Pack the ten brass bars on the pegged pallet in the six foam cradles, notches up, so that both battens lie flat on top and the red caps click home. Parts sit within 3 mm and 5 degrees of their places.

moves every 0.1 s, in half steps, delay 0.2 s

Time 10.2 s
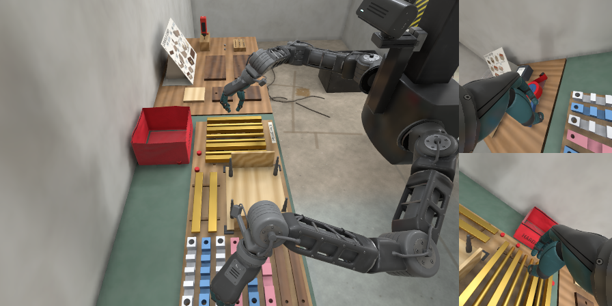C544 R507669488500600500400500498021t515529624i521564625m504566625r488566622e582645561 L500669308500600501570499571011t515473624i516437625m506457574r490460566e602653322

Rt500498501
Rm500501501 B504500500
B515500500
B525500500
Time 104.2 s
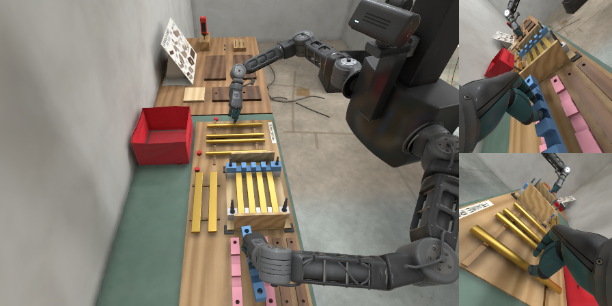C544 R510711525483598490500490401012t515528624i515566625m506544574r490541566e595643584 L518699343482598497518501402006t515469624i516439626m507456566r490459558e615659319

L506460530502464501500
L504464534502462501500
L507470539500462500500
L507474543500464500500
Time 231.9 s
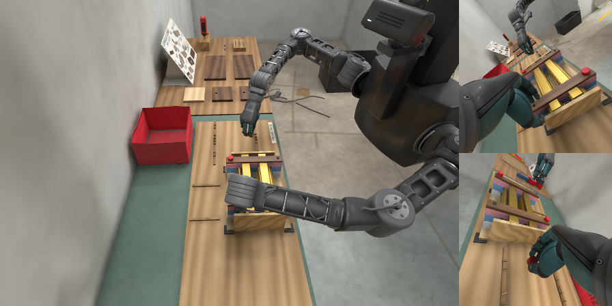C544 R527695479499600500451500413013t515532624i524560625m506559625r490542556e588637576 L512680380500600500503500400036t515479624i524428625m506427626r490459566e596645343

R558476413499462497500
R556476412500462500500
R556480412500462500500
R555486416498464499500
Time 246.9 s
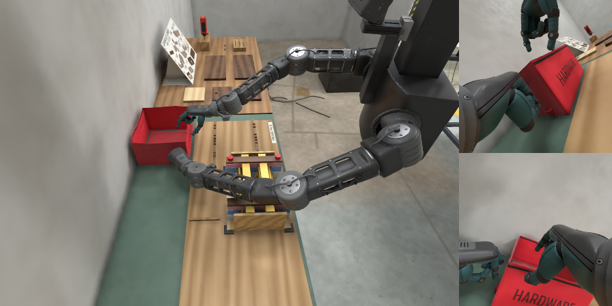C544 R457688479446582483416447514036t515512625i515582626m506544574r490540566e577641534 L446714459463580547549560437000t521456581i518452625m506456575r490460566e550668379

R500534500 L502518507501502498500
R501536498 L500516500e506516517
R500532500 L500514500
R500528500 L502514501
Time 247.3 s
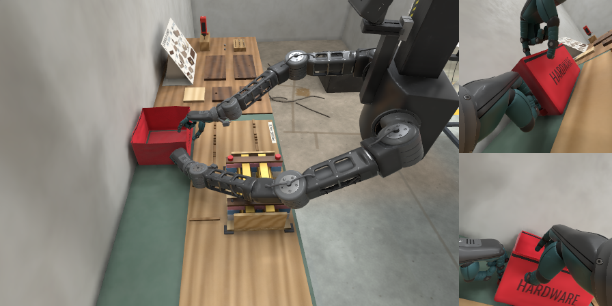C544 R457694479446582483416448514036t515512625i515582626m506544574r490540566e577646533 L447717462463579548549561437000t521456581i518452625m506456575r490460566e551670383

R500516500 L500508500
L500504500
hold
hold
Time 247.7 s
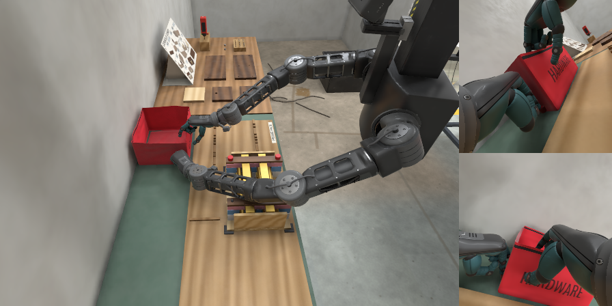C544 R457701479446582483416447514036t515512625i515582626m506544574r490540566e577649531 L447720462464579549549561437000t521456581i518452625m506456575r490460566e552673385

Li499500500
L500504500
L500508500
L500510500
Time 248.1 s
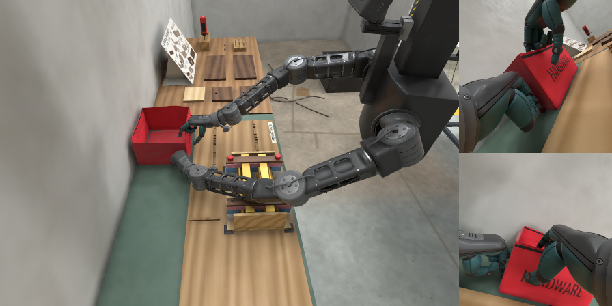C544 R457701479446582483416447514036t515512625i515582626m506544574r490540566e577650531 L447720462464580549549561437000t521456581i518452625m506456575r490460566e552673385

L500510500
L501512498
L501512498500500500500i500503499
hold
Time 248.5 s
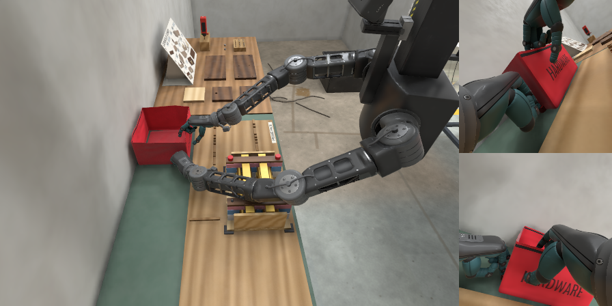C544 R457701479446582483416447514036t515512625i515582626m506544574r490540566e577649531 L446721462463579549549561437000t521456581i517450625m506456575r490460566e552673386

L503512499
Li500504499
Li501505498
hold
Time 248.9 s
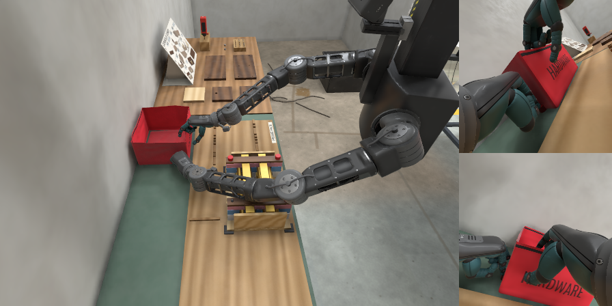C544 R457701479446582483416447514036t515512625i515582626m506544574r490540566e577649531 L446721462463579549548561438000t521456581i517450625m506456575r490460566e552674387

L503514497
L503516497i500502500
hold
hold
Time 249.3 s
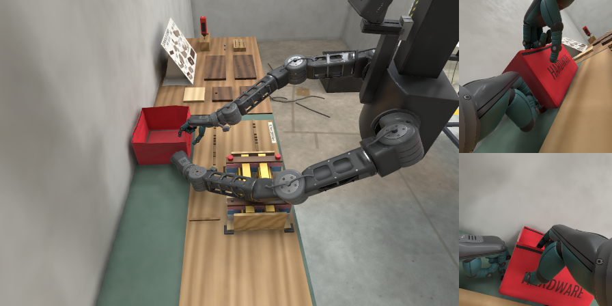C544 R457701479446582483416447514036t515512625i515582626m506544574r490540566e577650531 L446721462463579550548562438000t521456581i517453624m506456575r490460566e552674387

Li501505498
L503516497i501505498
hold
Li501506498
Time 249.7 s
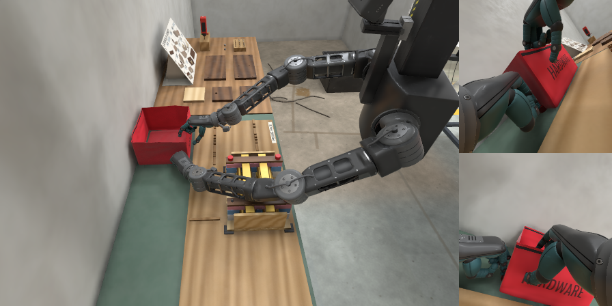C544 R457701479446582483416447514036t515512625i515582626m506544574r490540566e577650531 L446721462463579550548562438000t521456581i517450625m506456575r490460566e552674387

Rt500505500i500495500
L503518497i501507498
Rt500505500i500495500
Rt500504500i500495500 Li501507498
Rt500504500i500495500 Li501507497
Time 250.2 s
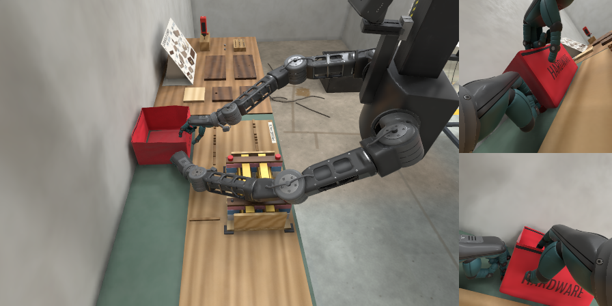C544 R457701479446582483416447514030t515516625i515578626m506544574r490540566e577649531 L446721462463579550548562438000t521456581i517450625m506456575r490460566e552674387

Rt500504500i500494500 Li501507497
Rt500504500i500494500 Li501508497
Rt500504500i500494500 Li501506498
Rt500505500i500494500
